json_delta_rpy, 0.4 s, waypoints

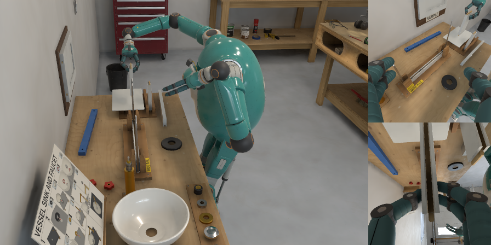R 483 -220 264, -9 76 -64, -99 -12 1, 13, tips 0 -15 144, 12 15 145, -12 15 145. L 243 360 433, 64 -55 -54, -66 -75 0, 109, tips 0 64 145, 12 -63 147, -12 -63 147. Base. Camera 299 1714 1069, -6 -86 -51, -100 5 3

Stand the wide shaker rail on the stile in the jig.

{"right": {"position": {"x": 38.2, "y": 91.5, "z": 4.8}, "rotation": {"roll": 0.2, "pitch": -0.2, "yaw": -0.1}, "grip": 0.00, "thumb": {"thumb_x": 0.0, "thumb_y": 22.7, "thumb_z": -11.7}, "index": {"index_x": 0.0, "index_y": -19.4, "index_z": -8.2}, "middle": {"middle_x": 0.0, "middle_y": -18.2, "middle_z": -7.6}}, "left": {"position": {"x": -0.2, "y": 0.2, "z": 0.1}, "thumb": {"thumb_x": 0.0, "thumb_y": 0.5, "thumb_z": 0.4}, "index": {"index_x": 0.0, "index_y": -0.4, "index_z": -0.1}, "middle": {"middle_x": 0.0, "middle_y": -0.4, "middle_z": -0.1}}, "base": {"forward": 0.0, "left": 0.2, "turn_left": 0.0}}
